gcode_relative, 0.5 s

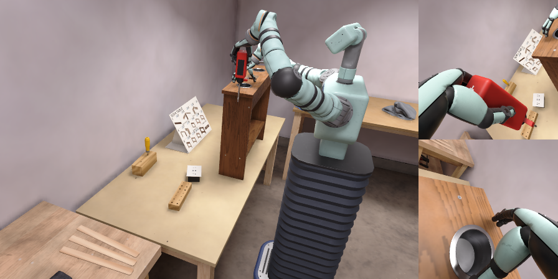R 481 -224 1302, 1 -3 -100, 85 53 -1, 81, tips 13 -21 98, 18 99 98, 3 100 99. L 410 168 1498, 5 -8 -100, -92 38 -7, 32, tips 30 -16 104, 15 -63 105, 3 -58 104. Base. Camera 110 1343 1787, 30 -83 -47, -93 -36 4

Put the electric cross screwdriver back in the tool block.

T1 G91 G1 X-28.7 Y-0.6 Z59.8
T2 G91 G1 X0.0 Y0.0 Z0.0 A0.0 B0.0 C0.0 S17.1
